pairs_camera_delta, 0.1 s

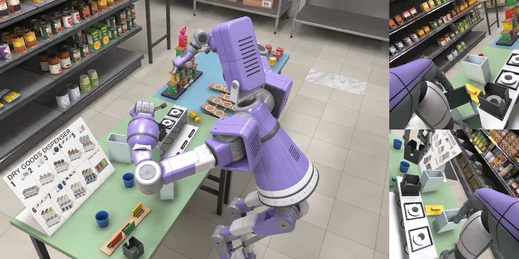R -63 -260 1802, -2 78 63, -92 23 -32, 35, tips 15 12 124, 15 81 125, 6 44 74, -10 40 66. L -219 -23 1596, 10 63 77, 57 60 -57, 35, tips 15 -10 124, 16 -76 125, 7 -45 63, -10 -43 56. Base. Camera 1248, 3 -78 -63

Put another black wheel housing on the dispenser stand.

R: position x=+0 y=+0 z=+0 grip=-1 thumb thumb_x=+0 thumb_y=-1 thumb_z=+0 index index_x=+0 index_y=+0 index_z=+0 middle middle_x=+0 middle_y=+0 middle_z=+0 ring ring_x=+0 ring_y=+0 ring_z=+0 | L: position x=+26 y=-37 z=+33 rotation rx=+0.1 ry=+8.9 rz=+8.1 grip=-16 thumb thumb_x=+1 thumb_y=-16 thumb_z=-2 index index_x=+1 index_y=+15 index_z=-3 middle middle_x=+0 middle_y=+0 middle_z=+0 ring ring_x=+0 ring_y=+0 ring_z=+1 | base forward=+0 left=+0 turn_left=+0.0
